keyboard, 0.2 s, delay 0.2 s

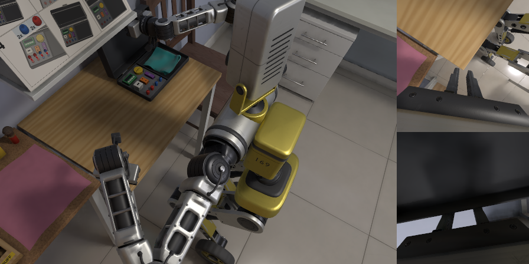R -228 754 990, -84 24 49, -51 0 -86, 40. L -144 857 382, 2 98 19, 99 0 -15, 18. Base. Camera 939, 8 83 55, 100 -9 0

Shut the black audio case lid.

R> d9 r4 s5 k1 l1 x3
